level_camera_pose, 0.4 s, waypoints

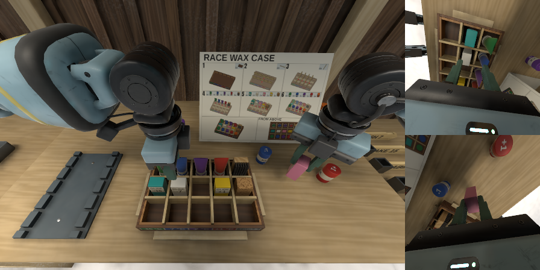R 249 313 197, 1 100 0, 77 0 -64, 25. L -69 296 181, 0 100 0, 0 0 100, 45. Base. Head 0 47. Camera 424, 0 73 68, 100 0 0
R562578299501600500577500436025 L483574295500600500500500600045 B500500500 E500500

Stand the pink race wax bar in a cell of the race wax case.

R539565296500600500549500413022 L470573320500600500500500600054
